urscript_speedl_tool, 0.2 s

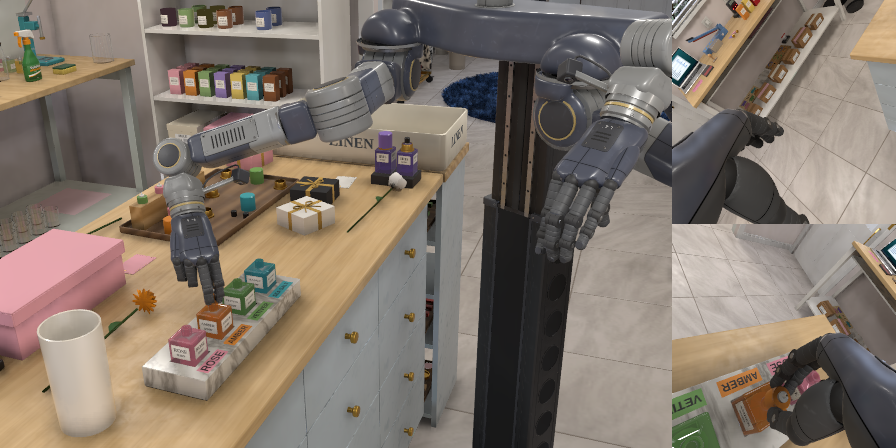R -233 621 1130, 4 100 0, 27 -1 -96, 16, tips 14 30 124, 25 61 125, 7 62 125, -10 43 56, -22 42 51. L 278 387 831, 0 100 0, 77 0 64, 96, tips 15 12 123, 21 -106 124, 4 -106 125, -13 -107 122, -28 -104 102. Base. Camera 737, -1 40 91, 100 3 0

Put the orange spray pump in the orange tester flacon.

speedl(in_tool([0.002, -0.001, 0.007, -0.01, -0.20, 0.00]), a=5) # right
rq_move(251) # right
set_thumb([0.000, 0.000, 0.000]) # right
set_index([0.000, 0.000, 0.000]) # right
set_middle([0.000, 0.000, 0.000]) # right
set_ring([0.000, 0.000, 0.000]) # right
set_little([0.000, 0.000, 0.000]) # right
speedl(in_tool([0.000, 0.000, 0.000, 0.00, 0.00, 0.00]), a=5) # left
rq_move(0) # left
set_thumb([0.000, 0.000, 0.000]) # left
set_index([0.000, 0.000, 0.000]) # left
set_middle([0.000, 0.000, 0.000]) # left
set_ring([0.000, 0.000, 0.000]) # left
set_little([0.000, 0.000, 0.000]) # left
set_base([0.000, 0.000, 0.00])
